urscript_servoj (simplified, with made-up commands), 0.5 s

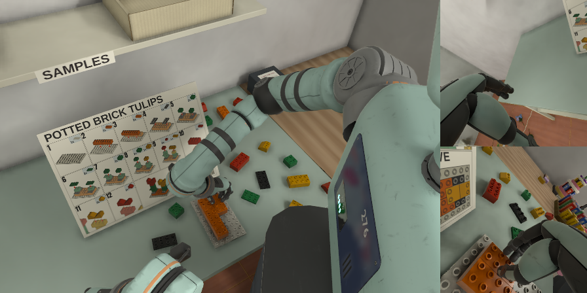R joints 31 43 -62 95 113 -140 -108, 283 -276 804, 0 0 -100, -79 -61 1, 15, tips 13 25 105, 20 53 106, 5 52 106. L joints 40 37 -39 135 83 -142 121, 387 123 1059, 0 0 -100, -100 0 0, 81, tips 13 10 103, 18 -89 104, 3 -90 105. Torso joints 355. Base. Camera 226 253 1630, 7 -66 -75, -99 -16 4
right: servoj([0.5420, 0.7588, -1.0897, 1.6627, 1.9639, -2.4422, -1.8906])
right: rq_move(208)
right: set_thumb([0.013, 0.025, 0.105])
right: set_index([0.020, 0.053, 0.106])
right: set_middle([0.005, 0.052, 0.106])
left: servoj([0.6981, 0.6472, -0.6844, 2.3520, 1.4421, -2.4844, 2.1089])
left: rq_move(0)
left: set_thumb([0.013, 0.010, 0.103])
left: set_index([0.018, -0.089, 0.104])
left: set_middle([0.003, -0.090, 0.105])
set_torso([0.355])
set_base([0.000, 0.000, 0.0000])

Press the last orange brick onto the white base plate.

right: servoj([0.5656, 0.7863, -1.1056, 1.7035, 2.0088, -2.4485, -1.8572])
right: rq_move(183)
right: set_thumb([0.012, 0.021, 0.105])
right: set_index([0.020, 0.058, 0.106])
right: set_middle([0.005, 0.057, 0.106])
left: servoj([0.6978, 0.6473, -0.6855, 2.3534, 1.4427, -2.4858, 2.1109])
set_base([0.000, 0.000, -0.0003])
